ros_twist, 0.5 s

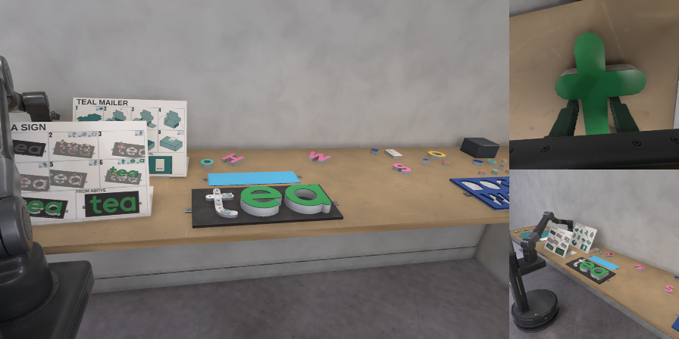R 741 156 26, 0 0 -100, -11 -99 0, 41. Base. Camera -532 -392 586, 88 -20 -44, -19 -98 6

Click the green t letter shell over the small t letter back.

twist: {linear: {x: 0.000, y: 0.000, z: 0.000}, angular: {x: 0.00, y: 0.00, z: 0.00}}
gripper: {position: 0.001}
cmd_vel: {linear: {x: 0.000, y: 0.000}, angular: {z: 0.000}}
